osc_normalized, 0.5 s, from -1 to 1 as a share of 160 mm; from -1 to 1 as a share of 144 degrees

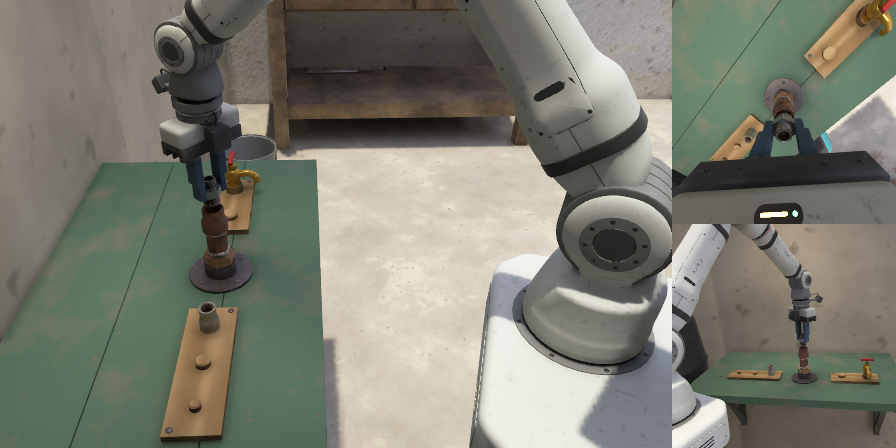R 607 -97 172, 0 0 -100, -38 -92 0, 30. Base. Camera 211 578 647, 22 -78 -58, -96 -28 1

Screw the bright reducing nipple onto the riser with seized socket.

[0.005, -0.002, -0.048, 0.000, 0.000, 0.000, 0.69, 0.000, 0.000, 0.000]
